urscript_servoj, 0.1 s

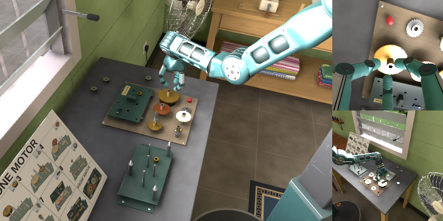R joints -23 28 59 -40 -77 -97, 551 124 87, 3 1 -100, -59 81 -1, 29, tips 0 -23 152, 20 11 153, -20 12 152. Torso joints 811. Base. Camera -294 625 892, 62 -36 -70, -42 -90 9
servoj([-0.4013, 0.4801, 1.0310, -0.7003, -1.3474, -1.6844])
rq_move(204)
set_thumb([0.000, -0.023, 0.152])
set_index([0.020, 0.011, 0.153])
set_middle([-0.020, 0.012, 0.152])
set_torso([0.811])
set_base([0.000, 0.000, 0.0000])

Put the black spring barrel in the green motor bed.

servoj([-0.4191, 0.4834, 1.0271, -0.6973, -1.3467, -1.6809])
set_thumb([0.000, -0.023, 0.153])
set_index([0.020, 0.011, 0.152])
set_base([0.000, 0.000, -0.0144])
